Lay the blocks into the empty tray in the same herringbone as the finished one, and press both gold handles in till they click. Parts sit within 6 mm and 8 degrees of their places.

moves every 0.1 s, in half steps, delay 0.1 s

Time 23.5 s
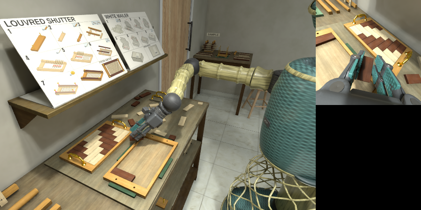C528 R475635430426567490487500599032e557588553

R492498418501534501500e445508377
R489500420501534501500
R485502421500534500500
R481502423500534500500
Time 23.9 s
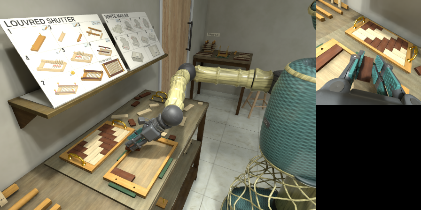C528 R473635412426567510513500599032e545589527

R481506428500532500500
R479510435500530500500
R481512447500526500500
R486512458501520501500
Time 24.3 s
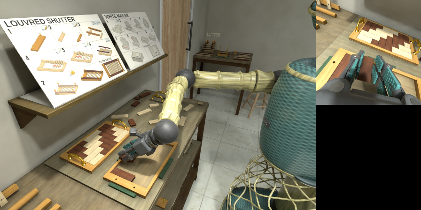C528 R469636398431567527536500593032e539590501

R490508474501512501500
R494504487499506501500
R499502496
hold
